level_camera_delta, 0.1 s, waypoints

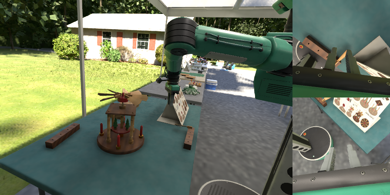R 710 89 1350, -51 78 -35, -57 -1 82, 28. L 170 304 889, 2 100 0, -20 0 98, 22. Base. Camera 515, 2 30 95, 100 -8 0

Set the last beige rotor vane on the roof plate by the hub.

R501500500 L542531510501519499500 B499499500
